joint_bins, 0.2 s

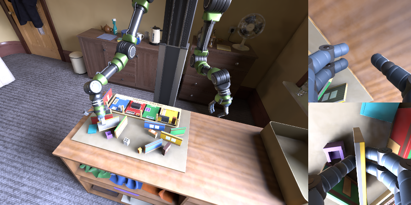R joints 9 31 50 33 -62 115, 675 -264 112, -4 -4 -100, -70 -71 6, 7, tips 0 -12 145, 12 13 146, -12 12 147. L joints 20 -6 115 -23 -76 -145, 435 395 205, 0 0 -100, 56 83 0, 30, tips 0 24 145, 12 -23 147, -12 -23 147. Torso joints 769. Base. Camera 1146 147 825, -72 -15 -68, -28 96 8

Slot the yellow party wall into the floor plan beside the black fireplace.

128 128 128 128 128 128 0 128 128 128 128 128 128 128 128 128 128 128 128 128 128 128 61 128 128 128 128 128 128 128 128 128 128 128 128 128
